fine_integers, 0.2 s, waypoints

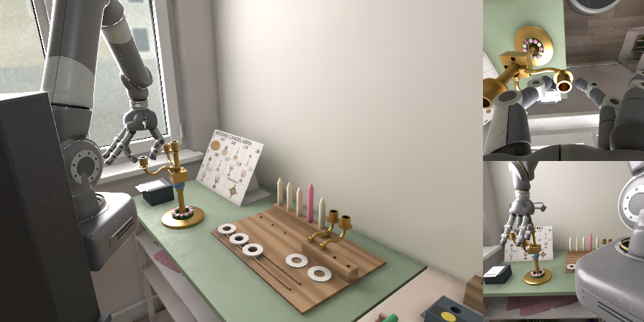R 538 79 1057, 4 9 -100, -62 79 4, 42, tips 0 -33 175, 30 122 160, 0 32 178, -30 123 159. Base. Camera -496 -482 1405, 93 18 -33, 18 -98 -5
53808,7867,105665,-10008,29037,1080,4200,0,-3330,17535,3034,12175,15966,0,3201,17845,-3034,12252,15904,0,0,0

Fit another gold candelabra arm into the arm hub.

53580,6406,108686,-9022,29340,1045,4477,0,-3526,17633,3034,12583,15560,0,3302,17844,-3034,12459,15708,4,0,-1
